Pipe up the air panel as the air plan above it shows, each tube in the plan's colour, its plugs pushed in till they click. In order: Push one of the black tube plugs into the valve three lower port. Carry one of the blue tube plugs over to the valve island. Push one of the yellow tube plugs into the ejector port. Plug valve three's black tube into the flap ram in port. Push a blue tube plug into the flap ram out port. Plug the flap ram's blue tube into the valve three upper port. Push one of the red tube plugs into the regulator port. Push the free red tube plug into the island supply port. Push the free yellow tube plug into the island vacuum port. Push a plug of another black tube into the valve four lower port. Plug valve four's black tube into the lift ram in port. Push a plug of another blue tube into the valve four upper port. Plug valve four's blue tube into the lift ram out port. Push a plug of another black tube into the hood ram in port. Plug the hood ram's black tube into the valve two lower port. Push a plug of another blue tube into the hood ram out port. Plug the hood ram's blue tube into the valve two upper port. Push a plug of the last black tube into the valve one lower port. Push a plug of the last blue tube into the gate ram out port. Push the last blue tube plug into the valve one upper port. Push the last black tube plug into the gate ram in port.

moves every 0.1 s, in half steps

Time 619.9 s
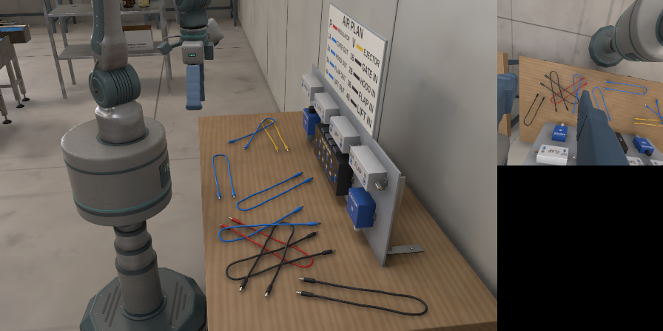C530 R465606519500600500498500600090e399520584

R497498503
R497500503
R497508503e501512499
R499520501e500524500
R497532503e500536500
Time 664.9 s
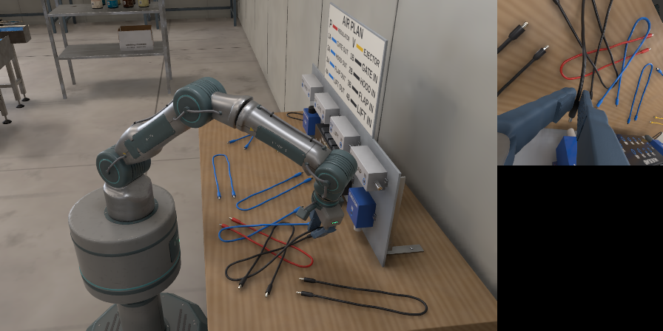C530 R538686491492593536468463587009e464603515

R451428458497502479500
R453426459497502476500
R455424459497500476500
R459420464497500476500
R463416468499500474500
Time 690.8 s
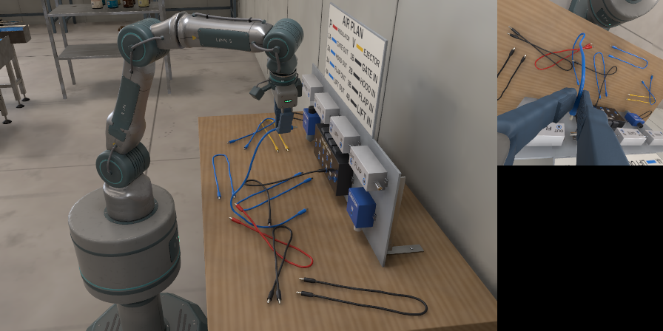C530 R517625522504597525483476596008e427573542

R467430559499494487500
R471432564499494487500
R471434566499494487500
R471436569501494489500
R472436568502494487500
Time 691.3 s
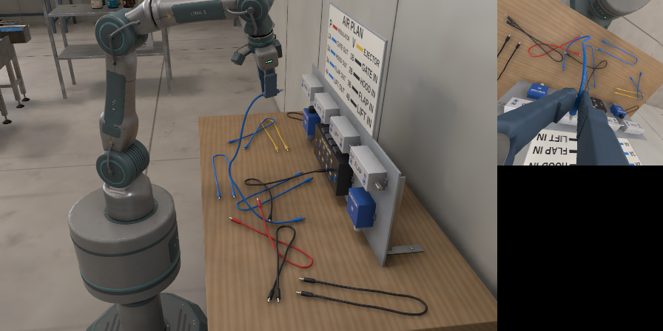C530 R509607539514596524475480595008e412569550

R474436569501494486500
R472438571502494487500
R472440568502494490500
R474442564500496492500
R477448555
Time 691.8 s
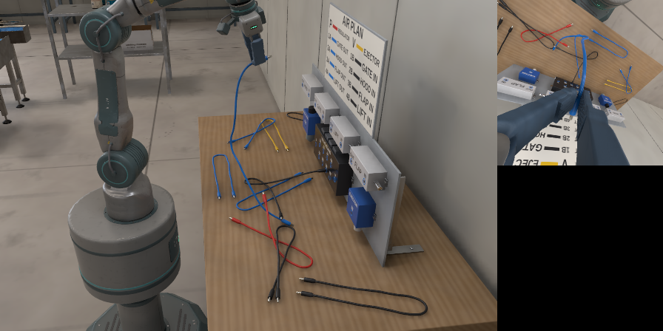C530 R502591557523594525468483593008e401568554

R481458547
R487470533
R489478521
R492488510
hold
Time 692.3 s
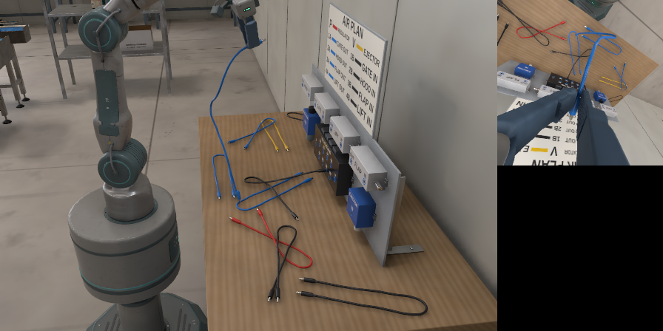C530 R499584565524594525468483593008e400568554

R497498500501500499500
hold
hold
hold
hold
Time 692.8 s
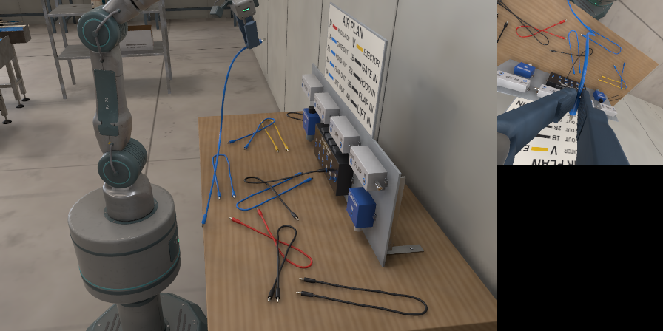C530 R499584565524594526468483593008e400568554

hold
R497500500
hold
hold
hold
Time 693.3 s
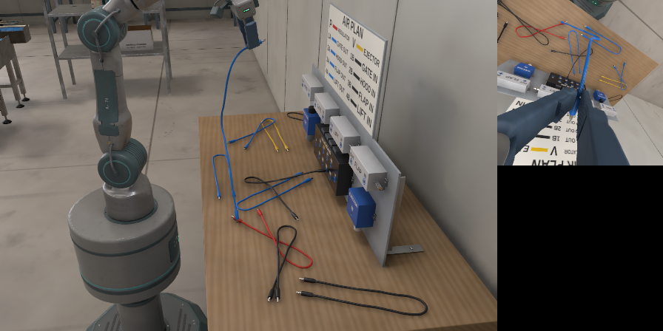C530 R499584565524594526468483593008e400568555

hold
hold
hold
hold
hold
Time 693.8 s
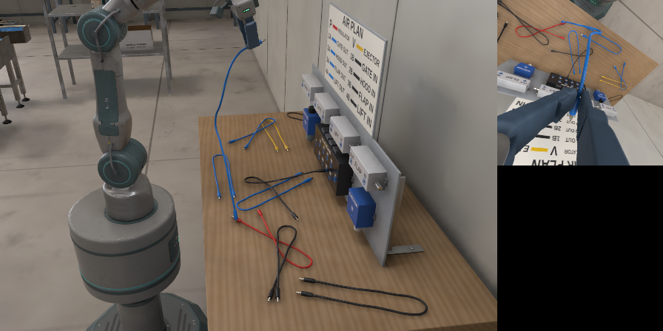C530 R499584565524594526468483593008e400568555

hold
hold
hold
hold
hold
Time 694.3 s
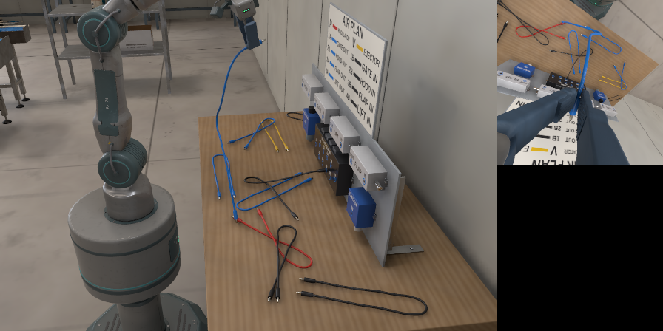C530 R499584565524594526468483593008e400568554

R497496503
R497492521
R496486547500498500500
R496478576500492500500
R491472597500484500500
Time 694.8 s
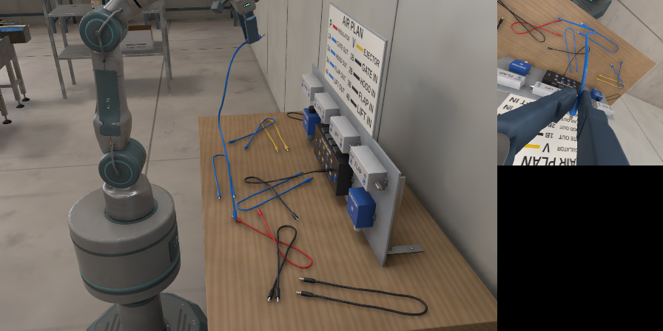C530 R499582575523594526466483592008e401568555

R480476609499470499500
R467482613497456500500
R452488611497444500500
R442494606496436498500
R438498602494430497500
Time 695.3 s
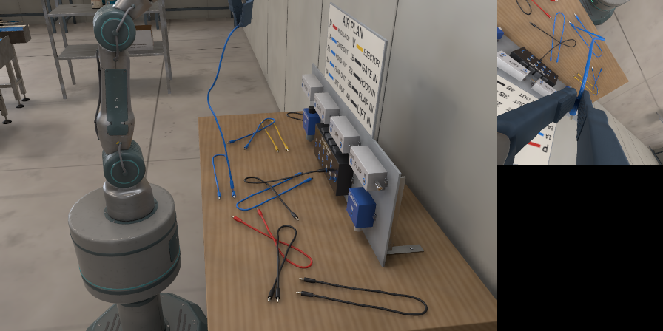C530 R489578604512595529431487571008e406568558

R438500599496426496500
R441498596496426496500
R441498593496426496500
R441500596497426494500
R438500599497428494500
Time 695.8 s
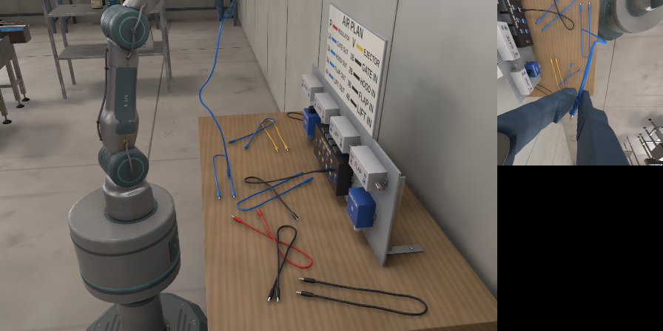C530 R473579630498596527401494512008e412569565

R438500602499432493500
R441502602499438493500
R444510602500450492500
R451524598502464493500
R475552574502484493500
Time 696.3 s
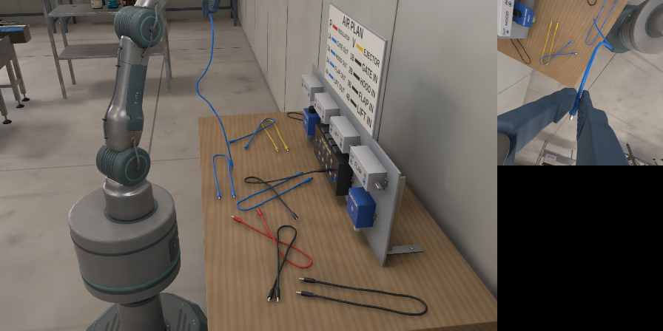C530 R458582658492597523407502462008e417573581

R503578543502502490500
R533588497502524490500
R553584460502540490500
R564578437502548490500
R567574428499552490500
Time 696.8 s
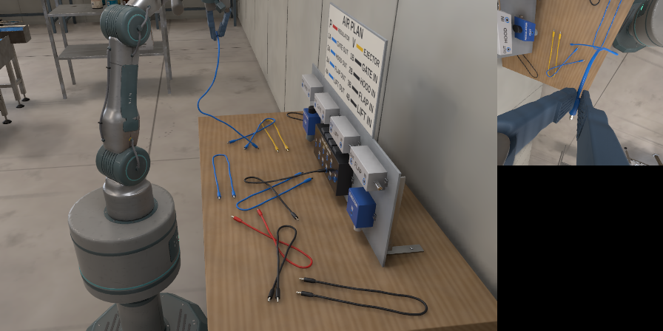C530 R468604657506597523402510485008e409570570

R568572426498556491500
R568572426496558490500
R568572423495558491500
R566570421495560491500
R566570421493562493500
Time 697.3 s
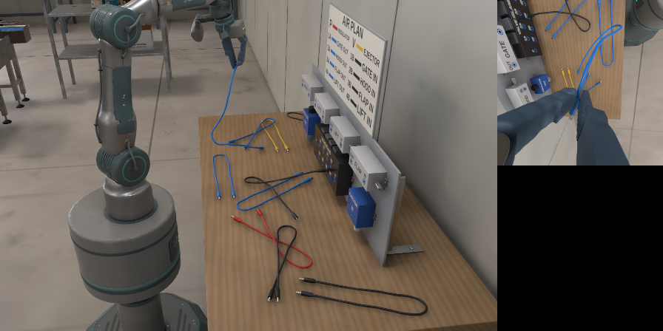C530 R486624638522597512408517536008e406568563

R564570421492562491500
R564572421490560492500
R564570421490558495500
R565570420490556495500
R564570421490554495500
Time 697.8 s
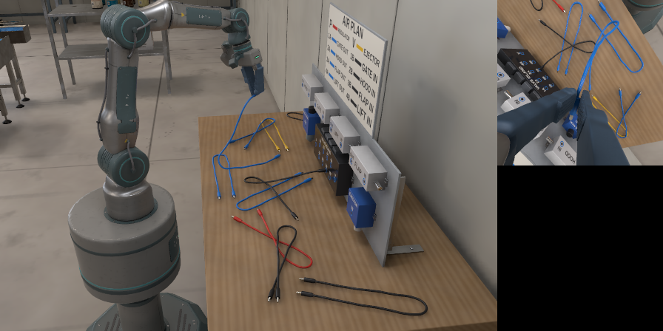C530 R504644619528596490441525577008e413569566

R561570421492552497500
R561570421490548498500
R561572421490542498500
R562572423493536498500
R563570424494528500500
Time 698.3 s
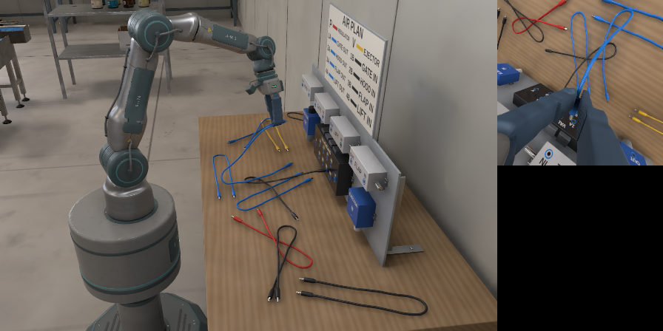C530 R521664599521594472477532592008e429574572

R565570428496522498500
R566570438499514499500
R565568452499508499500
R561558466
R555546480
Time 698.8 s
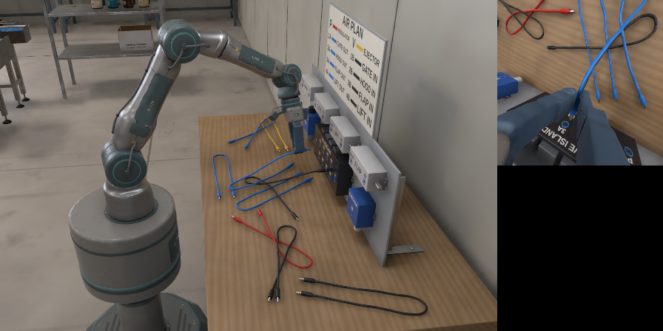C530 R539682586517593468488534593008e447583574

R540532488
R527522492
R513510494
R506502497
hold
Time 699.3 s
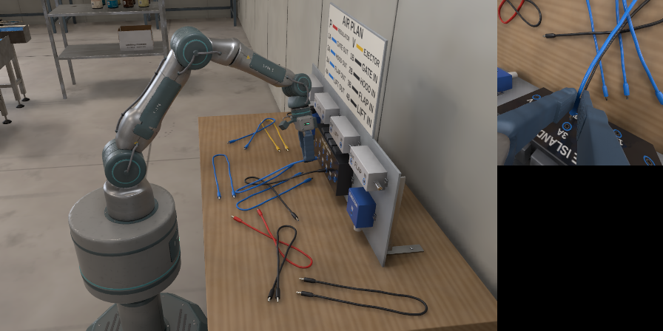C530 R546688585517593468488534593008e454587575

hold
hold
hold
hold
R497496497
hold
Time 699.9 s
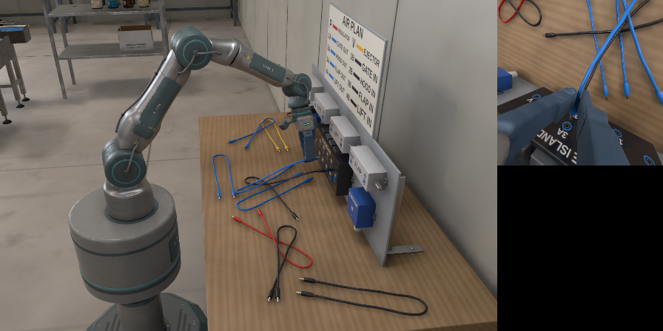C530 R546688585517593468488534593008e454587575

hold
hold
R500498497
R506496497
R509496498
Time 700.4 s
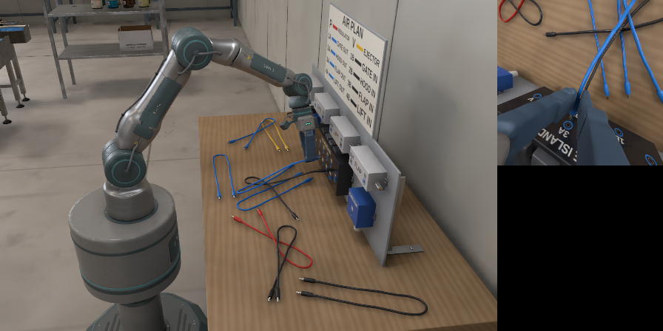C530 R547688585517593468488534593008e454587575

R507496499
R507496499500500497500
R509496498
R509496498
R507496499
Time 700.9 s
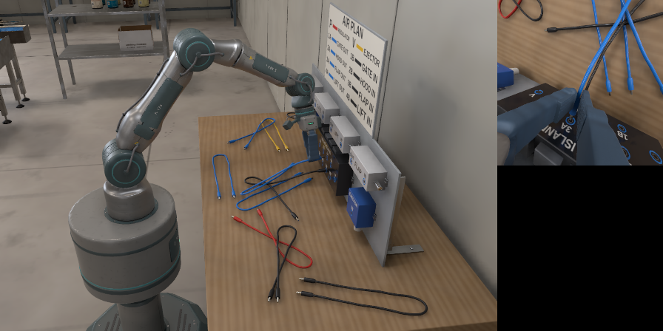C530 R549687585518593468488534593008e456588575

R506498497501500499500
R504500499
R503500497
R501502499
R503500497
